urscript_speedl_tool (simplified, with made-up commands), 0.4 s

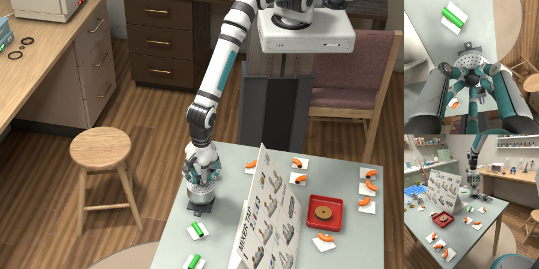R -7 1298 1326, 0 100 0, -16 0 99, 34, tips 0 -24 146, 24 -9 146, 17 19 146, -12 22 146, -24 -4 146. Base. Camera 1419, 0 65 76, 100 0 0

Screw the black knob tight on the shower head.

speedl(in_tool([-0.001, -0.001, -0.085, 0.00, 0.00, 0.00]), a=5)
rq_move(151)
set_thumb([0.000, -0.038, 0.000])
set_index([0.035, -0.009, 0.000])
set_middle([0.018, 0.029, 0.000])
set_ring([-0.024, 0.026, 0.000])
set_little([-0.032, -0.014, 0.000])
set_base([0.000, 0.000, 0.000])
